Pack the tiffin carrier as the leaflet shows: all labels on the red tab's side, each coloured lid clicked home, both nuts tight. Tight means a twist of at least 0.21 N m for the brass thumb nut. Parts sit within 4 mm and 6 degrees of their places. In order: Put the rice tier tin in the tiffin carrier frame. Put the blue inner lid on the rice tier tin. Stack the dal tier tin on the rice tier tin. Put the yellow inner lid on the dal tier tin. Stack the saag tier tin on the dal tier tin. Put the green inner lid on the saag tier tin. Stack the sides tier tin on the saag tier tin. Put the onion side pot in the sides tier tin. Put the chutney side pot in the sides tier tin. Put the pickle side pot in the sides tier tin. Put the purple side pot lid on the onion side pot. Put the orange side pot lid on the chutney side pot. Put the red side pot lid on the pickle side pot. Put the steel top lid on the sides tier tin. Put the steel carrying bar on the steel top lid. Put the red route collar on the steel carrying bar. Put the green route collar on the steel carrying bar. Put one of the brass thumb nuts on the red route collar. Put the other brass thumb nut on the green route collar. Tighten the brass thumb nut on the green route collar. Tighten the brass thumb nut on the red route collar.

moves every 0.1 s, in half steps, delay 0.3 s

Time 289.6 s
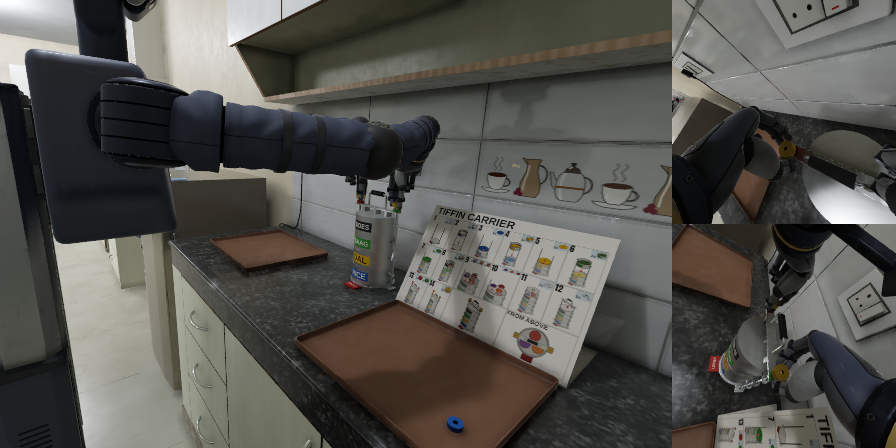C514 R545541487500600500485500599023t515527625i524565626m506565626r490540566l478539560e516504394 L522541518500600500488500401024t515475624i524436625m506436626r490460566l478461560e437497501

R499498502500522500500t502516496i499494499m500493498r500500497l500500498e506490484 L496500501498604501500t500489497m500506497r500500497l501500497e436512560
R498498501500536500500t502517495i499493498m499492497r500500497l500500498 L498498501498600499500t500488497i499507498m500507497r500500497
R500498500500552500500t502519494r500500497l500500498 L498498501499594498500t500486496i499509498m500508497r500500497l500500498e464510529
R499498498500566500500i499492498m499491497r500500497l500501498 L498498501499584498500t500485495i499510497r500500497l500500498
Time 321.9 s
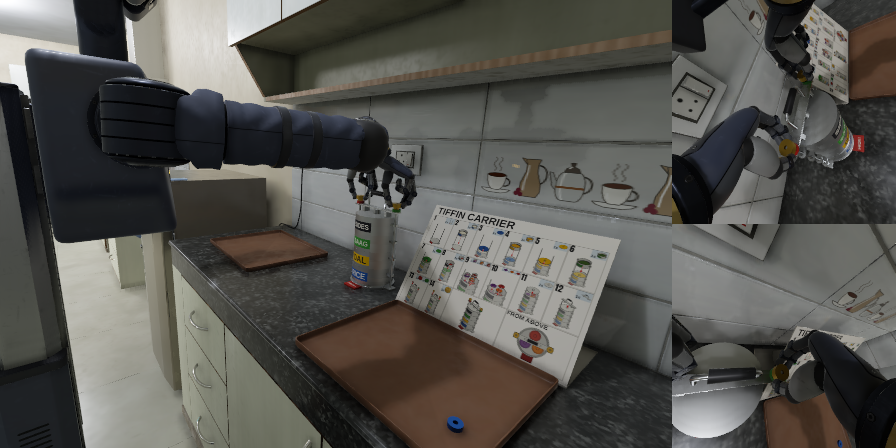C514 R545542487500600500600500502020t514529624i523563625m506564625r490542557l478541551e511502406 L521542518500600500404500528019t516470624i524436625m506436625r490458557l478458551e421504519

Rt503514496 Lt499483495i499508498r500499500
R498498501501496502500t501507499i500497500m500496499 Lt500492498i499504499m500504499
R498498501500488500500t500499500i500500501m500500501 L500498500500498500500t500501500i500499500m500499500r500501500
R498500501500470500500t500498500i500501500m500501500 Lt500501500i500498500m500498500r500501500
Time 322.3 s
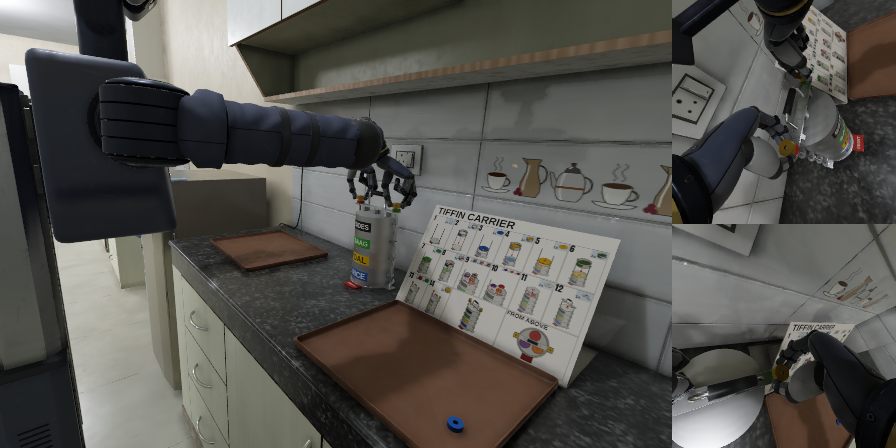C514 R545542487500600500600500492020t515528624i523563625m506564625r490543556l478542550e509502409 L521542518500600500404500529019t516470624i524436625m506436625r490458556l478458551e421504519

R498500501500450500500t500497499i500502499m500503499 L498500501500496500500t500502500i500497500m500497500
R498500499501428502500t500498500i500502499m500502499e531506439 L498500501500494500500
R499500498501412502500 L500500500500494500500
R499500496501402502500 L499500498500482500500
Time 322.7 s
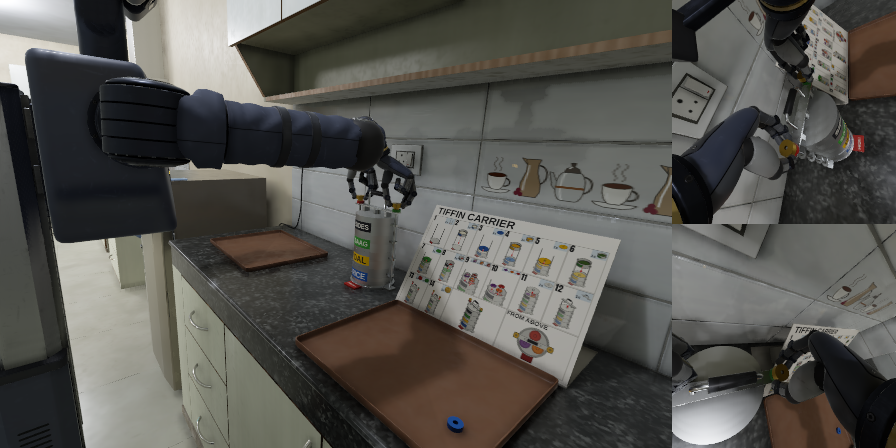C514 R545542487500600500600500503023t515527624i524565626m506565626r490543556l478542550e511502406 L521542518500600500404500528023t516472624i524434625m506434625r490458556l478458551e421504519

R499500498502400499500e519514443 L498502499500466500500t500501500r500500501l500500501
R502498499502400499500 L498500501500450500500r500500503l500502504
R502498499502404501500 L498498501500438500500r500501504l500501503
R502498499501412502500i500501500m500501500r500498503l501498502 L498498499500424500500r500502507l501502505e498492501
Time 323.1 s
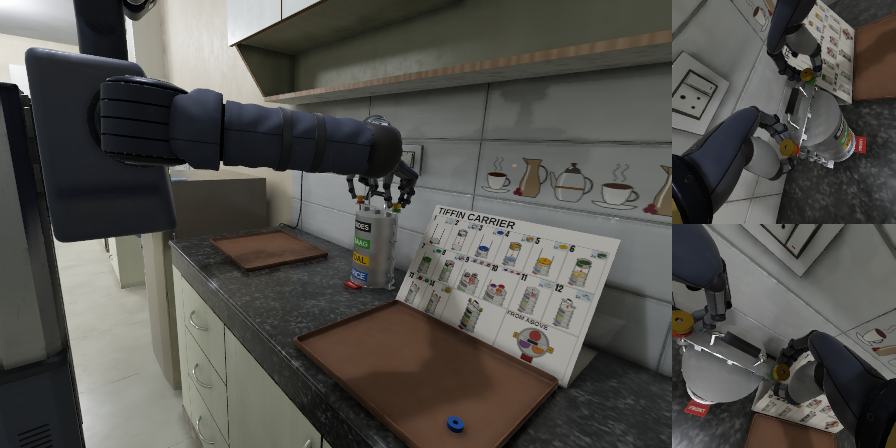C514 R544542487500600499580501559027t514525624i524566625m506568625r490543556l478542550e516505393 L521542518500600500402500520026t516473624i524432625m506432625r490458556l478458551e420503520

R502500501501420502500r500498506l501498505 L498502499500410500500t499501500m500499500r500501505l500500503
R501500502502438499500r500500505l500499504 L501502498500400500500r500500504l500500503
R500502500502462499500i500501500r500500503l500499502 L502500499500398500500r500500502l500500502
R502500499500480500500r500500502l500500502 L502498499500398500500
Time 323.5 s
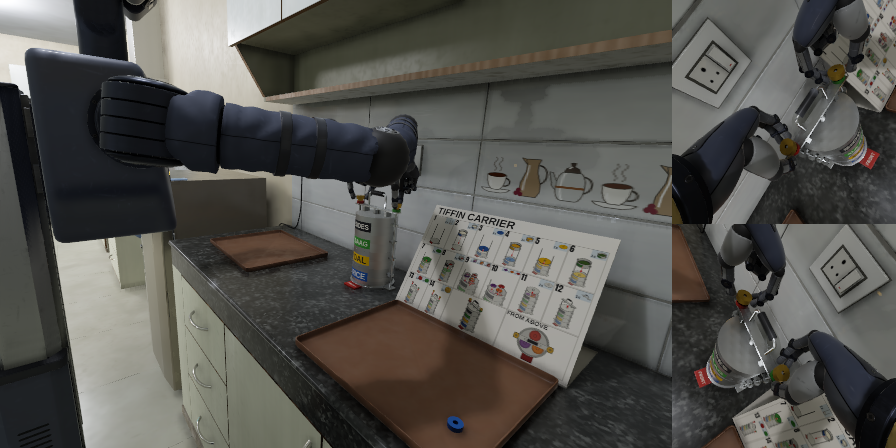C514 R545542487500600499524501597028t514525624i524567625m506568625r490542556l478541551e517507389 L521542518500600500403500476027t516474624i524432625m506432625r490459561l478460555e418501521

R502500499500486500500t500501500r500500502 L501498498501398502500r500500501e573484427
R500500500500488500500r500500502l500500502e496502507 L501500498501410502500l501500501e568478423
R500500500500490500500r500500502l500500502 L500500500501426502500
R500498500500494500500 L498498501501452502500
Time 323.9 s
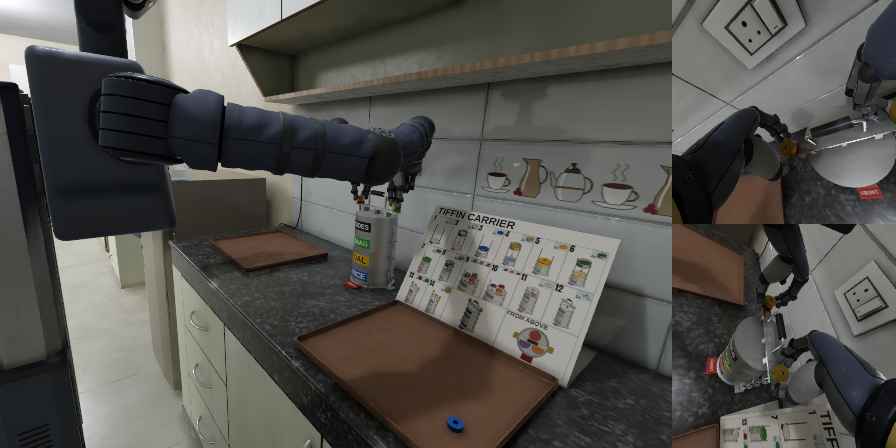C514 R545542487500600500491500600029t515524625i524568625m506568625r490541562l478539555e516507394 L521542518501600500444500417028t515474624i524432625m506431625r490460565l478460558e427500514

Rr500499501l501500501 Ll500501501
L498500501500496500500
hold
Ri500501500r500500501l500500501 L500500500
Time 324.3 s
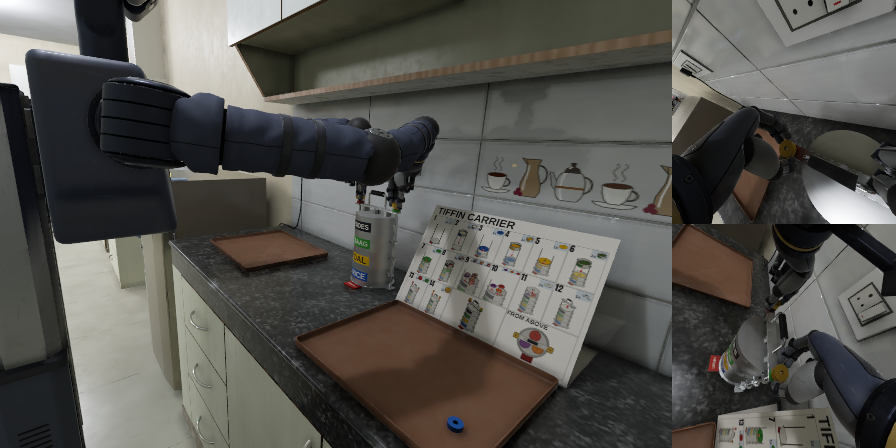C514 R545542487500600500484500599029t515525625i524568625m506568625r490541564l478540558e515507395 L521542518500600500494500400028t515475624i524432625m506431625r490460566l479460559e438497499

Ri500497500m500495500 L502500499500504500500t500495500i500504500m500505500
Rr500500501 L500500500500510500500
R498500501500504500500m500495500 L498500501500524500500i500504500m500505500
R498500501500506500500i500496500 L498500501500542500500t501496499i500501500m500500499
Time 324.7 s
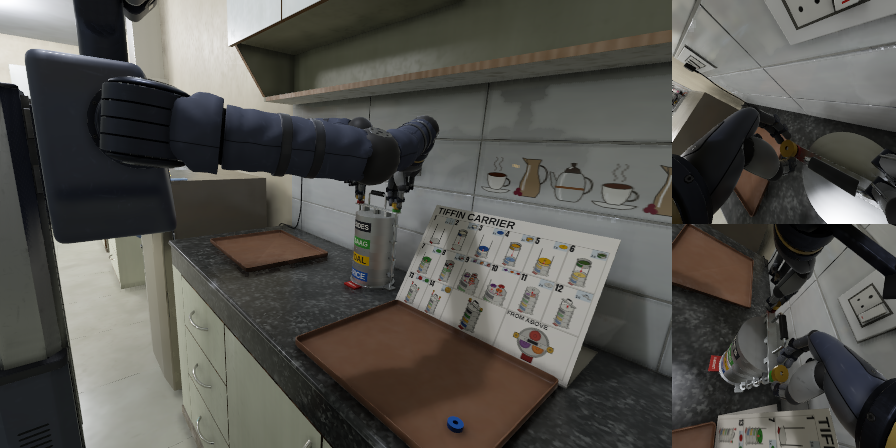C514 R545542487500600500484500599029t515525625i524568625m506568625r490540565l479539558e515507395 L521542518500600500496500400028t515475624i524432625m506431625r490460566l479461560e439497499

R498500501500510500500t501509498i500498500m500497499r500500499 L498500501500566500500t501489497i499504499m500503498r500500498l500500498
R498500501500512500500t501515497i499496499m500495498r500500497l500500497e504502493 L498500501500588500500t501481494i499508497m500506497r500500497l501500497e436502574
R498500501500516500500t501510498i500499499m500497498l501500497 L498500501500600500500i499509497m500507497
R498500501500522500500t502510498i500498499m499495498r500500497 L496498501498602501500t500481494i499510497m500508497r500500497l501499497
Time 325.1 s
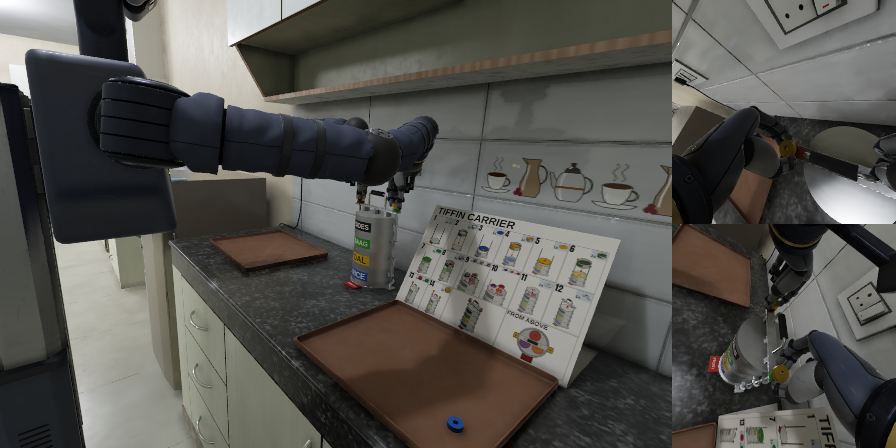C514 R545542487500600500486500599024t515525625i524565625m506564625r490540566l479539559e515507395 L521542518500600500478500402022t515472625i524435626m506436625r490460566l479461560e435497504

R498500501500536500500t502512497i499497499m499494498r500500497l501501498 L499498502498600499500r500500497
R498500499500554500500t502514496i499496499m500493497l500500498e511490472 L499498502498596499500t500483494i498510497l500500498e464512529
R498500499500568500500i499495499r500500497l500500498e508494475 L499498502499588498500r500500497l500500498
R498500499500582500500t503517495i499493498m500491496r500500497l500500498e502502493 L501498502499574498500
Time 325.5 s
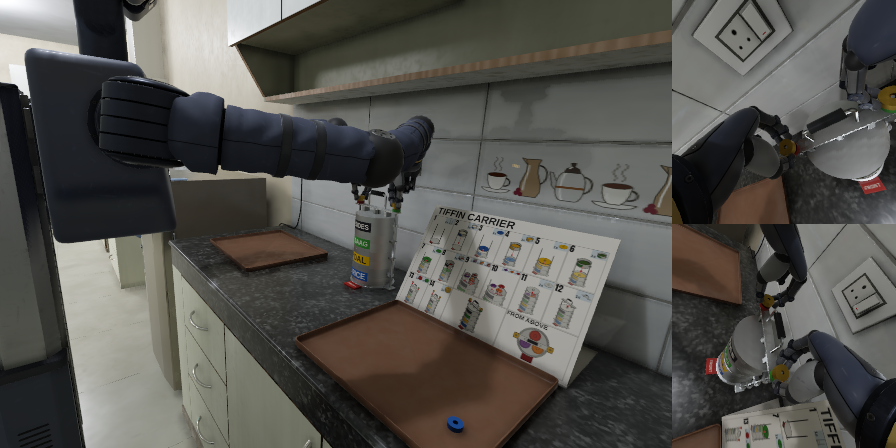C514 R545542487500600500499500600021t514527624i524564625m506564625r490540563l479539556e516508392 L521542518499600500421499438019t516469624i525435625m506436624r490460562l479461556e422499518

R498500499498592501500t503519495i499491498m499489496l500501498 L501498502499560498500r500499497l500499498
R496500501498600501500t503518495r500501498l500501498 L501498502498548499500
R496500501500604500500i499491497 L501498502498538501500
R499500502499604498500t503517495l500501499 L501498502500524500500r499499499l500499499
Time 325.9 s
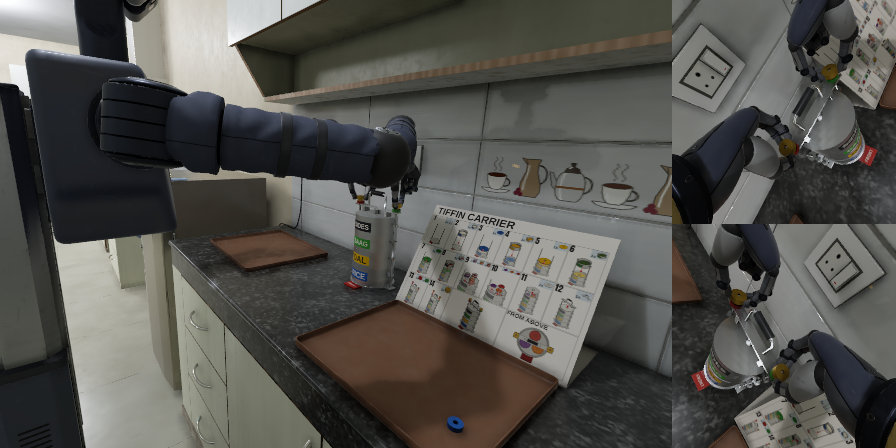C514 R545542487500600500545500589020t514529624i523564625m507564625r490540559l479540554e518507388 L521542518500600500400500497019t516470624i524435625m506436624r490460559l479460554e418502521

R499500502498598499500t503516495i499492497r499501499l500501499e466484580 L500498500500512500500
R498500501498582501500 L500498500500506500500
R498500501498560501500e472484554 L500498500500504500500t498486496i498508498m500506498r500499499l500499499
R498500501498532501500m500490496r500502499 Lt498488497m500505499
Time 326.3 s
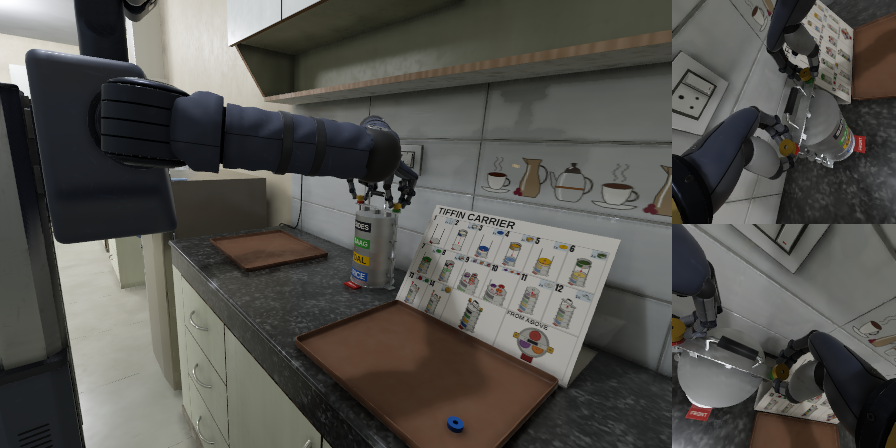C514 R545542487500600501593500536020t514529624i524564625m506564625r490541557l478541552e515506397 L521542518500600500403500525019t516470624i524435625m506436624r490459557l478459552e420504519

Lr500499499
Li499507498
hold
Lt499488496m500504498
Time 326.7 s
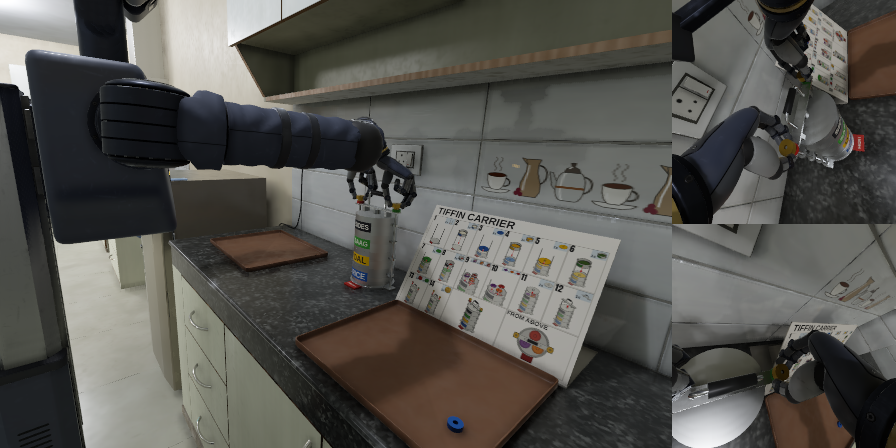C514 R545542487500600500600500492020t515529624i524564625m506563625r490542556l478542551e509503408 L521542518500600500404500528020t515470624i524435625m506436625r490458556l478458551e421504519

Rt502515496i499493498m500491497 Lt499490497i499506498
R498500501500494500500t501507498i499497499m500496498 Lt499495499i499503499m500502499
R498500501500486500500t500499500i500501500m500501500 Lt500501500i500499500m500500501
R498500501500468500500t500498500i500502500m500502500 L499498502500498500500t500502500i500498500m500498500
R498500501500448500500t500497500i500502500m500503500 L499498502500496500500t500503500i500497500m500497500
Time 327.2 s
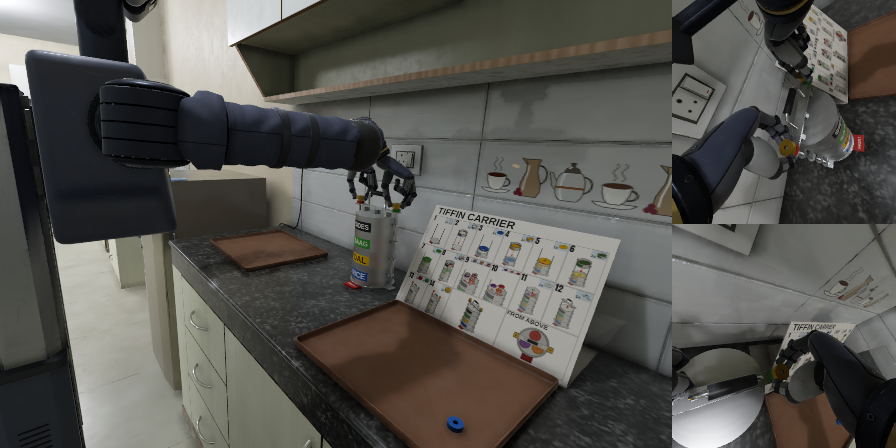C514 R545542487500600500600500492020t515529624i524564625m506564625r490543556l478542551e509503409 L521542518500600500404500528020t515471624i524436625m506436625r490457556l478458551e421504519

R498500499500428500500 L500500500500494500500
R498500499501410502500e530508429 L499500498500494500500e493494504
R499500498501402502500 L499500498500482500500m500499500r500501502l500501501e490488509
R501498498502400501500i500499500m500499500 L498500499500464500500r500503503l501502505
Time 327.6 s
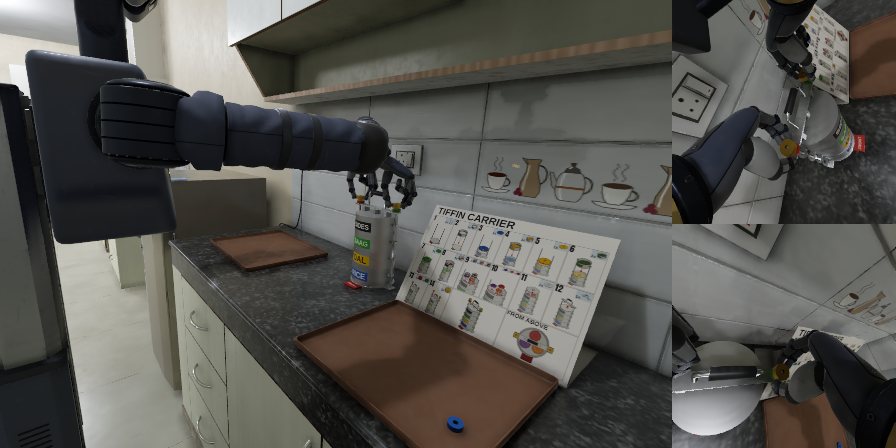C514 R545542487500600500599500515025t515527624i524566625m506567625r490543556l478542551e512504403 L521542519500600500404500527025t515473624i524433625m506434625r490457556l478458551e421504519

R501498498502402499500 L496500501500448500500m500499500r500502506l500501503
R502498499502406499500 L498500501500436500500r500501504l501502505
R501500502501412502500 L498500499500422500500l500500503
R502500501501420502500e491502526 L499500498500408500500i499500500r500500502l500500502e518498484
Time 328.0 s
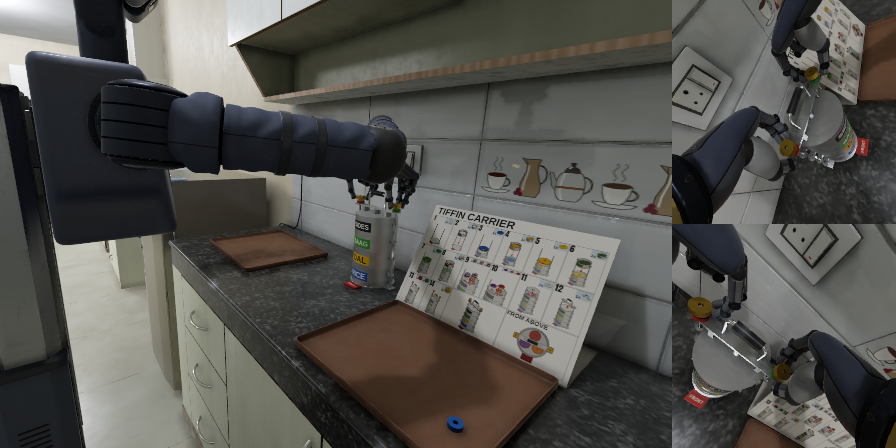C514 R544542487500600499567501575027t515525624i524567625m506568625r490543556l478542551e517506390 L521542518500600500401500512027t515474624i524432625m506432625r490459558l478459552e419502521

R501498502502440499500i500501500m500501500r500499502l500500503 L501498498500402500500r500500502l500500502
R502500499502466499500r500498506 L501500498500398500500r500500502
R499502498500480500500 L502500499500398500500r500500502
R502500499500486500500l500500502 L502500499500398500500r500500502l501500501
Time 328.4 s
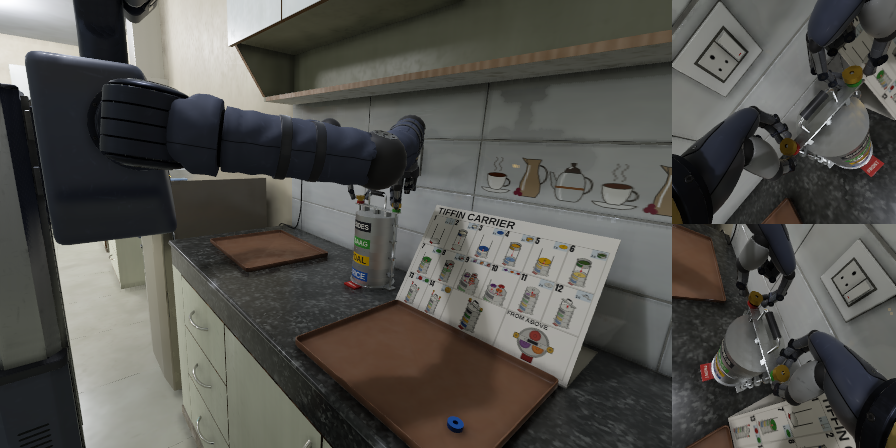C514 R544542487500600499508501600027t515525624i524566625m506567625r490543556l478542551e517508391 L521542518500600500409500458028t515474624i524431625m506432625r490460562l478460557e419500520

R500500500500488500500i500501500r500500502e496498509 L501500498501410502500r500500502e568480423
R500500500500490500500r500500502l501498503 L499500498501428502500l501501501
R500500500500494500500r500500502l501498503 L498498501501456502500
Rr500500502l500499502
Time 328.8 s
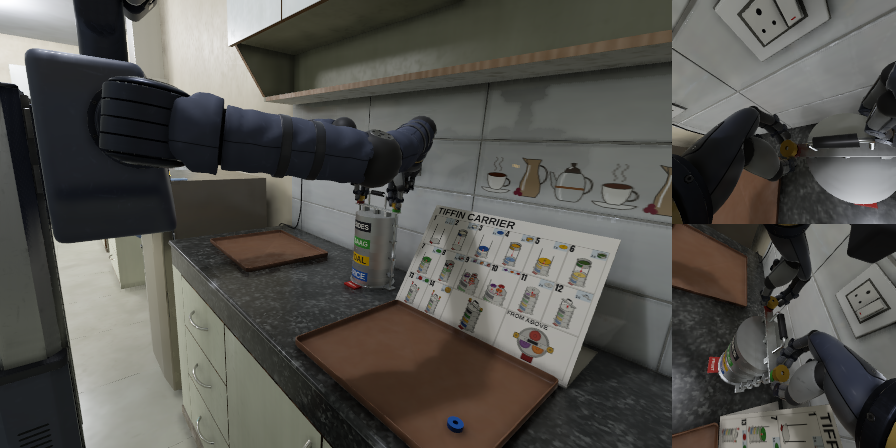C514 R545542487500600500489500599028t515525624i524567625m506568625r490541562l478542554e516508394 L521542519501600500461500408028t515475624i523432625m506432625r490460565l478460559e431499509

R498498501r500500502l500500502 L498500501500496500500
hold
Rr500499501
Rt500501500m500498500l501499501 Li500501500m500501500
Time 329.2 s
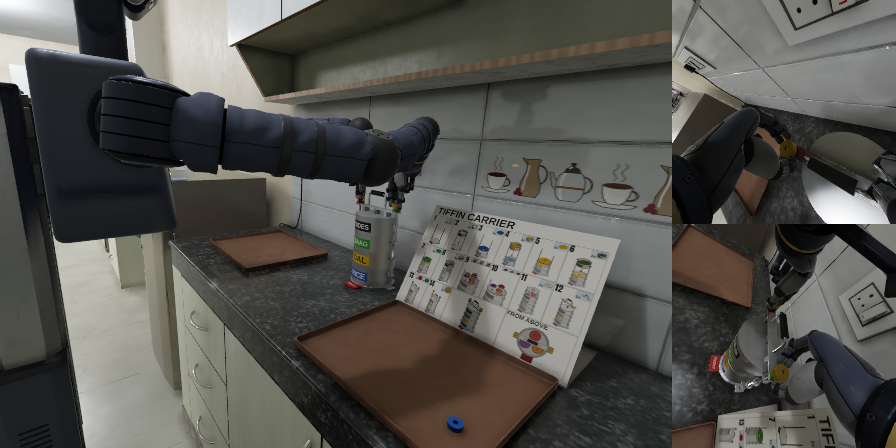C514 R545542487500600500484500599028t515525624i524568625m506568625r490541564l478540558e515507395 L521542518500600500495500400028t515475624i523432625m506432625r490460566l479461560e439496499

Rt500505500i500497501m500495500 L500500500500506500500i500504500m500505500
Rm500495500 L500500500500512500500
R498500501500504500500t500504500i500496500 L500500500500526500500i500504500m500504500
R498500501500508500500t500504499i500499499m500498499 L499500498500544500500t500494499i500501499m500501499l500500499
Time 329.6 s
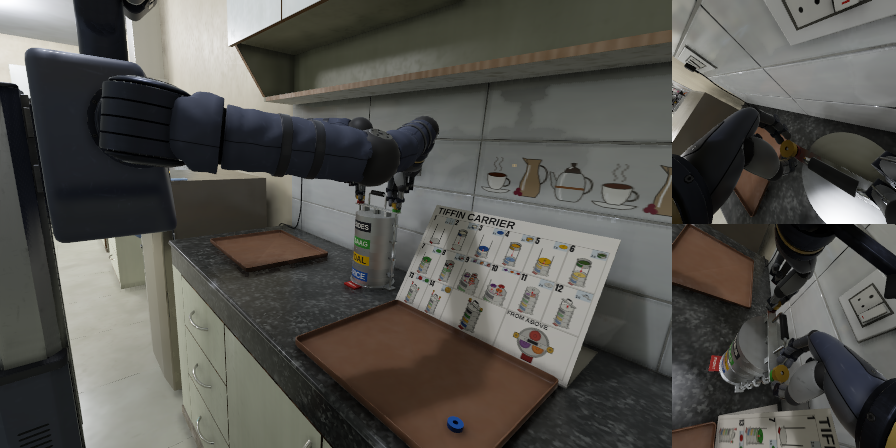C514 R545542487500600500484500599028t515525624i524568625m506568625r490540566l478540559e515507395 L521542518500600500496500400028t515475624i523432625m506432625r490460566l479461560e439496499

R498500501500510500500t501511497i499497498m500495497r500501498l500500498e505502495 L498500501500568500500t501488498i500504499m500503499r500499498l500500498e449500564
R498500501500512500500t502517495i499494498m499492497r500500497e506496490 L498500499500588500500t501482495i499507498m500506497r500500497l501500497
R499498502500518500500m499492497r500500497l501500497 L498500499498600501500t501483495i499508498m500507497r500500497
R499498502500522500500t503516495i499493498m500491497r500500497 L498500501498604501500t501483495i499509497m500508497r500500497l501499497
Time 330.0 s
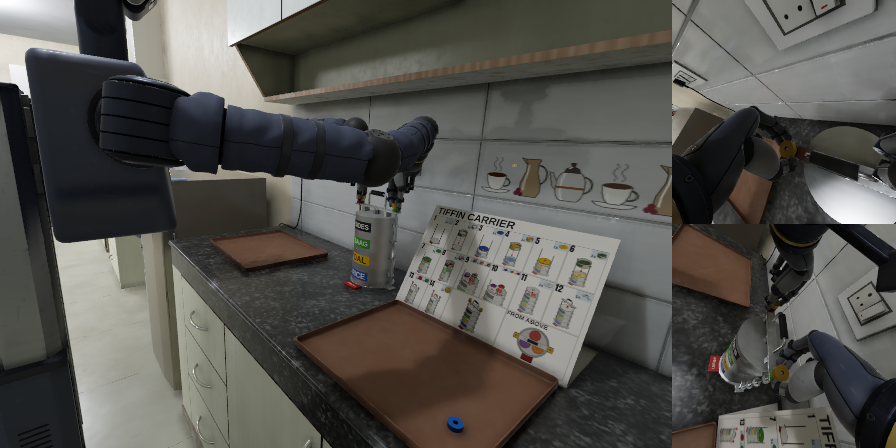C514 R545542487500600500487500599023t515527625i524565625m506564626r490540566l479539560e515508394 L521542518500600500477500403023t515474624i523435625m506436625r490460566l479461560e435497505

R498500501500536500500t502514496i499494499m500493498r500500497l501501497 L499500502498600499500i499510497r500500497
R498500499500554500500t503517495m500493497r500500497 L499500502498594499500t500484495i498510497r500500497l500500498
R498500499500570500500t503519494i499493498m499491496r500500497l500500498e505504480 L501498502499584498500r500500497l500500498e483510515
R498500499500584500500i499492497r500501497l500500498e501508496 L501498502499572498500
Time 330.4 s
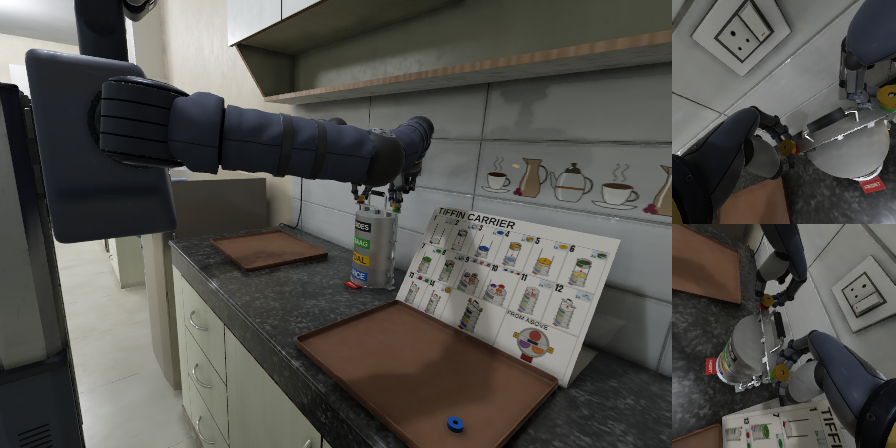C514 R545542487500600500499500600020t514529624i524564625m506563625r490540562l479539556e516507392 L521542518499600500420500440019t516470624i524435625m506437624r490460562l479461556e422499518

R496500499499594498500l500500498 L501498502499560498500r500499497l500499498
R496500501498600499500r500501498l500501498 L501498502498548501500
R496500501498604501500 L500498500498536501500
R498498501500606500500 L500498500500522500500r499499499l500499499
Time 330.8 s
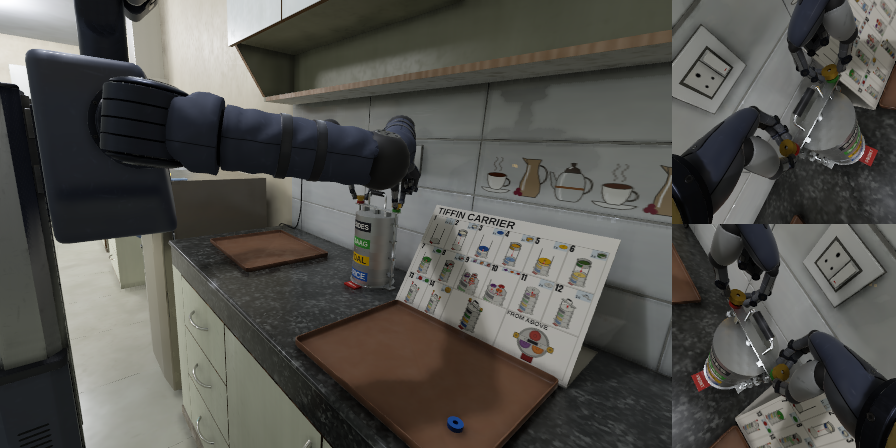C514 R545542487499600500546500589019t514530624i524564625m506564625r490540559l479540554e518508388 L521542518500600500400500498019t516470624i524435625m506437625r490460559l479460553e418501521

R499498502499598498500r499501499l500501499e468480578 L498498501500512500500
R499498502498580499500 L498498501500506500500
R498498501498556499500 L498500501500504500500m499507497r500498499
R498498501498528501500r500502499
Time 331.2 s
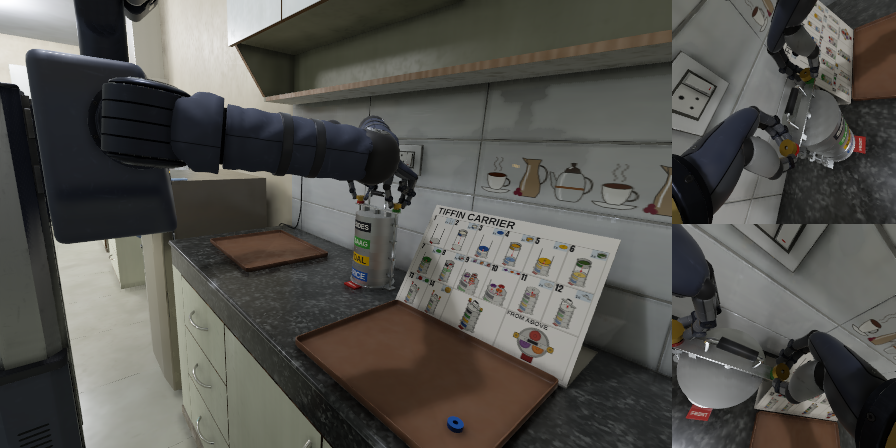C514 R545542487499600501594501534019t515530624i524564625m505564625r490541557l479541552e514507398 L522542518500600500403500525019t516471624i523436625m506437624r490459557l479459552e421503519

L500498500
R500498500500502500500t503516495 Lt499485496i499508498m500506498
Rt503512497i499494499m501493498 Lt499487496i499507498m500504498
Lt499485496i499508498m500505498
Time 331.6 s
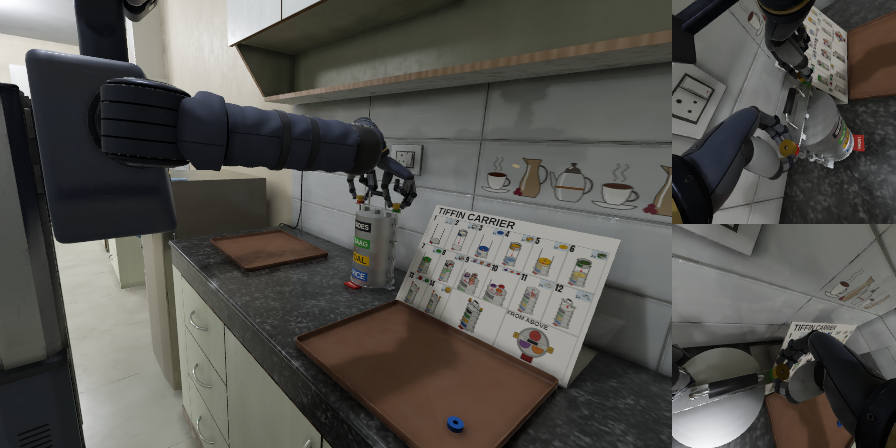C514 R545542487500600500600500493019t514530624i524564625m505564625r490542556l478542551e509504409 L522542518500600500404500529019t516471624i523435625m506437624r490457556l478459551e421503519

Lt499489497i499506498m500504498
Rt502512497m500493497 Lt499491498m500503499
R498500501500494500500t501505499i499498499m500497499 Lt499496499i500502499m500501499
R498500501500484500500t500499500i500501500m500501500 Lt500501500i500499500m500499500
R498500501500466500500t500498500i500502500m500502500e519498470 L498500501500498500500t500501500i500498500m500498500
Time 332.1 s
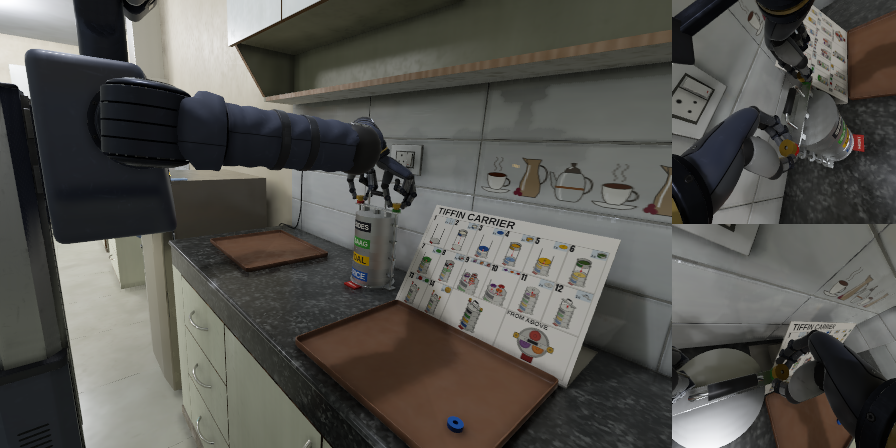C514 R545542487500600500600500492020t515529624i524564625m507564625r490543556l478542551e509504409 L522542518500600500404500528020t516471624i524435625m506437624r490457556l478459551e421503518

R496500501500446500500t500497500i500503500m500503500 L498500501500496500500t500502500i500498500m500498500
R498500499501424502500i500502500 L500500500500494500500
R498500499501408502500t500499500i500501500 L500500500500492500500m500499500
R499500498500402500500e524506431 L500500500500478500500
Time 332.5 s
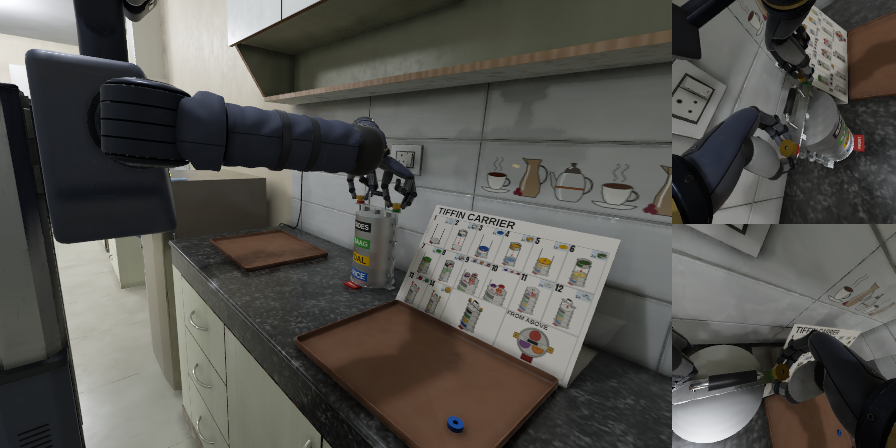C514 R545542487500600500600500504024t515528624i524566625m506566626r490543556l478542551e511504406 L522542518500600500404500528023t516473624i524434625m506436625r490457556l478459551e421503519

R501500498500400500500 L499498498500462500500
R501498498501402502500 L498498499499446498500m500499500r500501502l500501502e482482516
R502500499502406501500 L496500501499436498500
R501500502502412501500 L498502499500422500500m500499500
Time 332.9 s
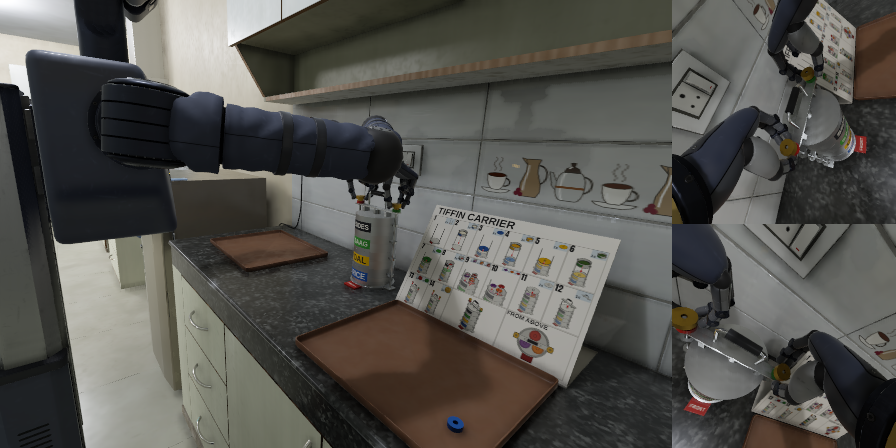C514 R544542487500600499578501562027t515526624i524568625m506568626r490543556l478542551e516506392 L522542519500600500402500519025t516474624i524432625m506434625r490457556l478459551e420503520

R502500501502422499500m500501500r500498502l500499502 L499500498498408501500t499501500r500501504l500500502
R502500501502444499500r500499504l500499503 L501500498500400500500r500501504e539496470
R502500499500468500500l500499503 L501498498500398500500m500499500r500501503
R500500500500480500500r500500503l500500502 L501500498500398500500r500500502l501500502
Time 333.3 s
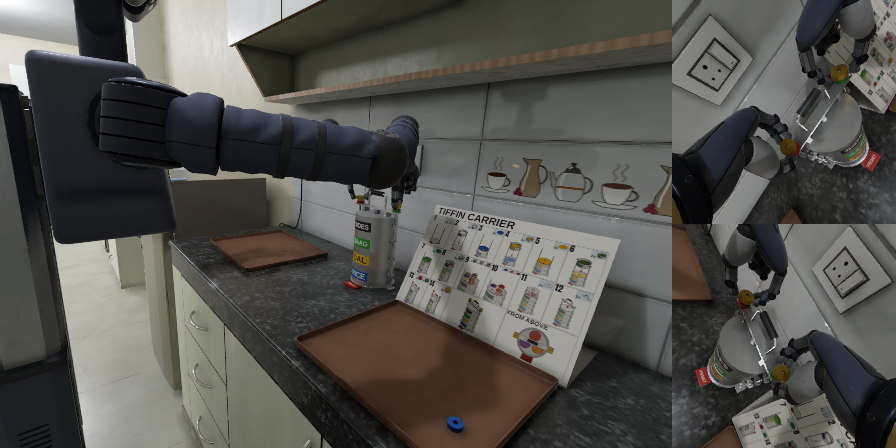C514 R544542487500600499521501598027t515526624i524568625m506568626r490543556l478542551e517508389 L521542519500600500404500473026t516474624i524432625m506433625r490458558l478460553e418499521

R499500498500486500500 L502498499501398502500r500500502
R498500499500488500500l501500501e497500505 L502500499501412502500r500500502l500500502e567488421
R500500500500490500500r500499501 L501502498501432502500r500500502l500500502
L498500501501458502500i500499500
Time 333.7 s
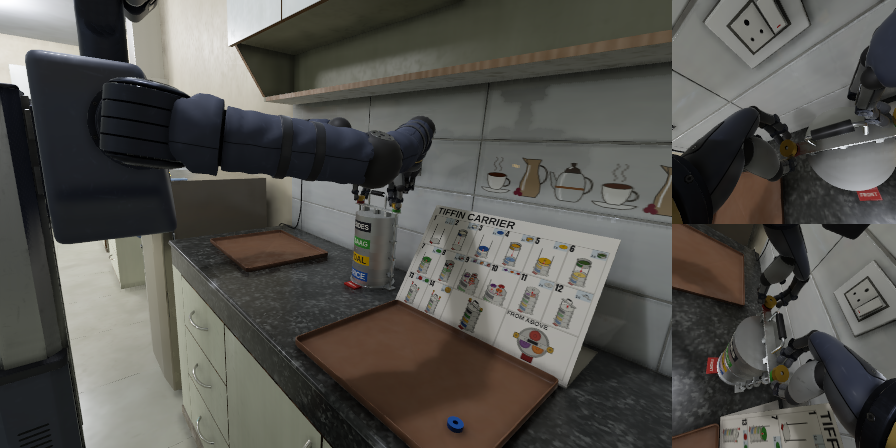C514 R545542487500600500491500600028t515525624i524568625m506569626r490542560l478540554e516508394 L521542518501600500447500415028t515475624i524432625m506432625r490459562l478460555e428498513

Rr500499503l500499503 Lr500501501
Rr500499503l500498503 Lr500501501l500501501
Rr500499503
Rt500502500i500498500m500497500r500500503l501500502 Li500501500m501501500r500500501l501501502
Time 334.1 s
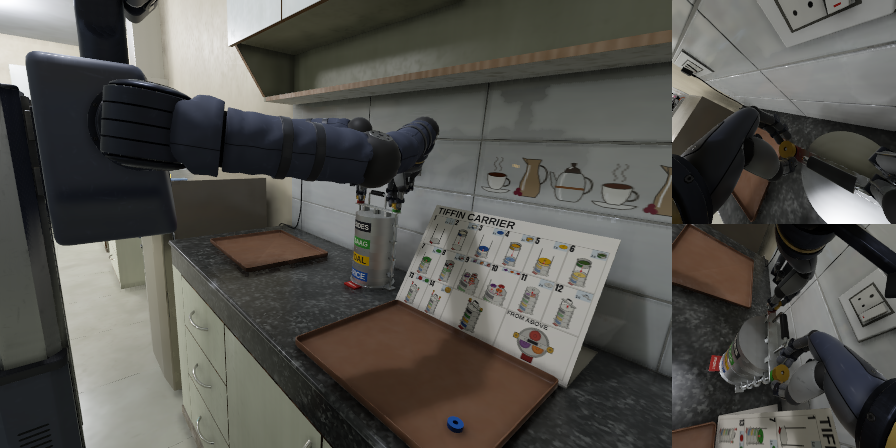C514 R545542487500600500484500599028t515526624i524568625m506569626r490541561l479540555e515508395 L522542518500600500495500400028t515475624i524432625m506432625r490459564l478460558e439497499

Rt500499500i500496500m500494500r500500502 L501500498500504500500i500504500m501504500
Ri500496500 L499500498500512500500
R500498500500504500500t500504500i500499500m500499499 L498500501500528500500i500504500m500504500e476492534
R500498500500508500500t501511498i499498499m500497498r500500498l500500499 L498500501500546500500t500497500i499500500m499500500
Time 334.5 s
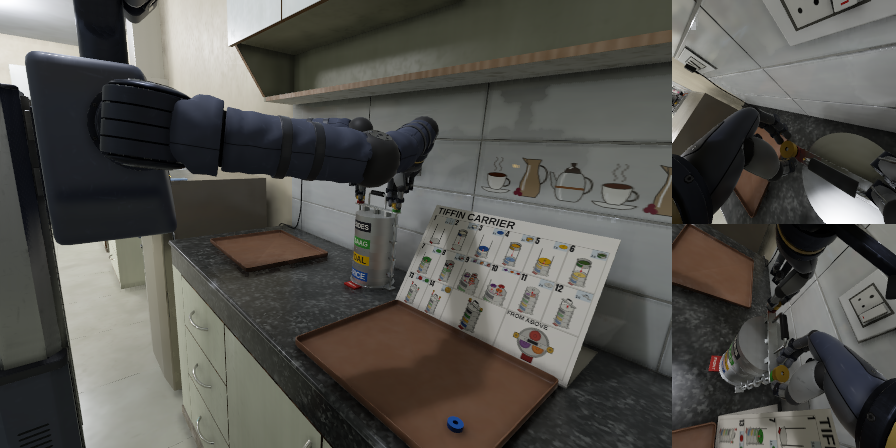C514 R545542487500600500484500599027t515526624i524567625m506568626r490540565l479539558e515508395 L521542518500600500496500400029t515475624i524432625m506432625r490460565l478461559e439497498

R500500500500510500500t501517496i499495498m499494497r500500497l500500497 L498500499500570500500t501491498i499502499m500502499r500500498l500500498
R498498501500514500500t501513497i499496499 L498500499498590501500t501485496i499505498m500505498r500500497
R498498501500518500500i499495499r500500497l501500497e504496486 L496500501498600501500t500489498i500505499m500505499r500500497l501500497
R498498501500524500500t502513497i499494499m500493498r500500497 L496500501498604499500t500489497i499505499m500506498r500500497
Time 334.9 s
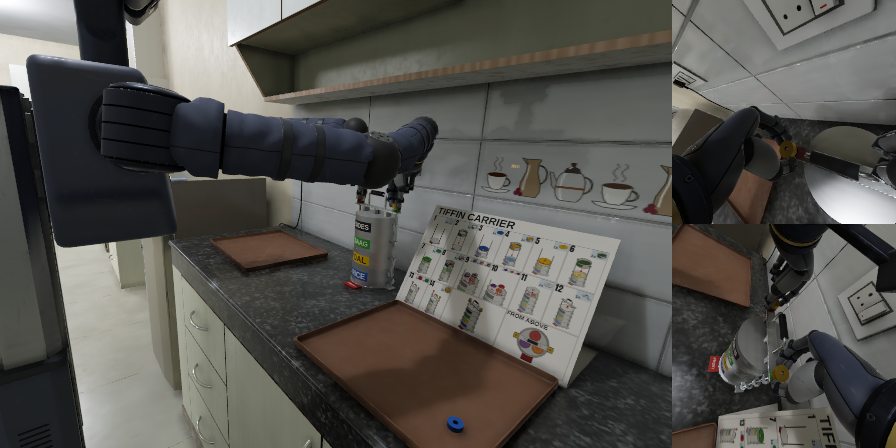C514 R545542487500600500487500599023t515527624i524564625m507565625r490540566l479539559e515509395 L521542518500600501476501403024t515475624i524435625m506436625r490460566l479461560e435496505

R500500500500538500500t502514496i499493498r500500497l501501498 L496500501499600498500t499488497i499507499m500507498r500500497l501500497
R499500498500556500500t502515496m500493498r500500497l500500498 L499500502499594498500t499486496i499508498m500508497r500500497e468514526
R497500497499572498500e507500481 L499500502498584501500t499485495i499510497m499509496r500500497l500500498
R497500497498588501500r500501497l500500498e501502496 L499500502498572501500i499509497r500500497l500500498
